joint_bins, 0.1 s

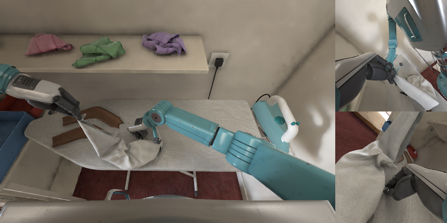R joints 42 -1 -68 65 52 -51 -26, 401 124 894, 0 0 -100, 20 98 0, 0, tips 15 38 123, 21 48 125, 5 40 121. L joints 46 80 -45 116 132 -67 -70, 328 254 1171, -1 -29 -96, 3 96 -29, 0, tips 15 -54 122, 21 -61 125, 5 -39 121. Torso joints 459. Base. Head 0 54. Camera 100 0 1506, 58 0 -81, 0 -100 0

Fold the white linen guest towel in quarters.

129 129 129 130 129 126 129 0 128 128 128 128 128 128 128 128 128 128 128 128 128 128 128 128 0 128 128 128 128 128 128 128 128 128 128 128 128 128 128 128
